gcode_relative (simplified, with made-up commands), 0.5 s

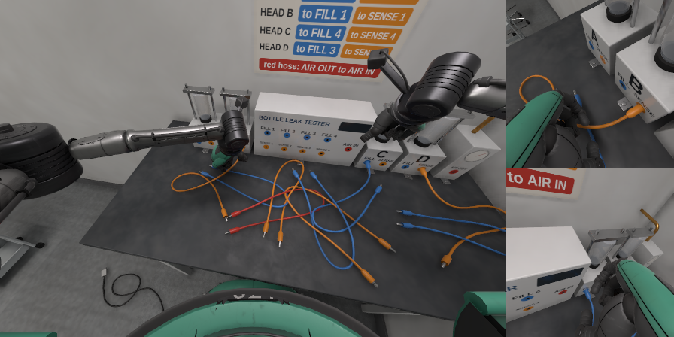R 460 -304 1050, 22 15 -96, 57 -82 0, 13, tips 18 27 107, 17 67 108, 7 43 74, -10 40 66, -21 40 59. L 495 56 908, 23 -39 -89, -28 -91 32, 14, tips 17 -27 106, 17 -67 108, 6 -45 70, -10 -40 63, -21 -39 56. Base. Head 0 47. Camera 110 0 1348, 63 0 -78, 0 -100 0

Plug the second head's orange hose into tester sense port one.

T1 G91 G1 X0.0 Y0.0 Z0.0 A0.0 B0.0 C0.0 S13.2
T2 G91 G1 X-44.9 Y12.0 Z4.6 A4.5 B-2.7 C-40.0 S14.4
T2 M100 (middle) -0.1 0.4 2.3
T2 M100 (ring) 0.0 0.0 1.1
T2 M100 (little) -0.3 0.3 2.1
